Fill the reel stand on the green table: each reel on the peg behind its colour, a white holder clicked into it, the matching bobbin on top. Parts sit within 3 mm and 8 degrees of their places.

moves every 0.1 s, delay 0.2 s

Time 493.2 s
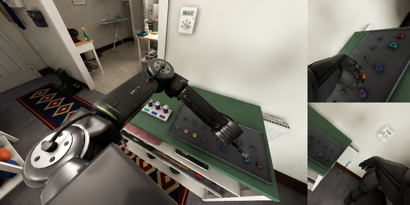C546 R632573227500600500562500579081t513490603i518589604m503590605r489590602l476588586e595561145 L579625305500600500426500433013t513475604i520450606m506448605r492466551l483467546e502552330 E538546

L444492539500492500500e445487521
L442498541500492501500t501490497r500499498l500499499e442493519
L442499542500492501500e439497516
L442500541500492501500e437499512
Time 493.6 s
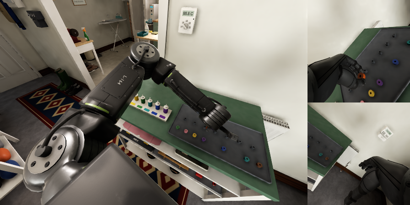C546 R632573227500600500562500579081t513490603i518589604m503590605r489590602l476588586e595561145 L566614314501600501432501427013t513475604i520451605m506448605r492467549l482467544e487542336 E538546

L441500542500492501500e434501508
L441500541500492501500e432507504
L441500541500492501500e431510499
L441500541500492501500e431510494
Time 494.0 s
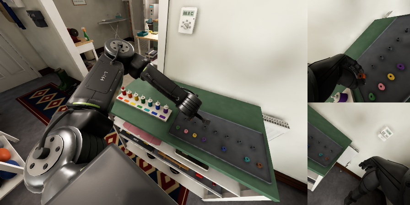C546 R633573227500600500562500579081t513490603i518589604m503590605r489590602l476588586e595561145 L545614330501600501440501420013t513475604i520451605m506448605r492466548l482466544e466541341 E538546

L442501541500492500500e435510488
L443500541500492500500
L443500541500492500500
L443500540500492501500
